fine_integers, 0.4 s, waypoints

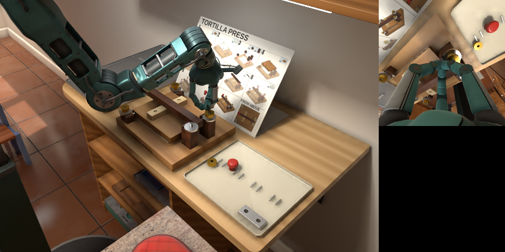R 485 -209 134, 0 0 -100, -96 -27 0, 0, tips 0 -9 153, 5 3 151, -8 5 153. Base. Camera -172 -780 723, 57 55 -61, 69 -72 -1
48461,-20949,13382,-25064,18916,18,0,0,-918,15256,520,300,15118,-836,483,15322,0,0,0

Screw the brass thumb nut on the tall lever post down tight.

49804,-24002,13218,-25071,18923,-12,20,0,-803,15234,611,368,15165,-753,393,15225,-3,0,5
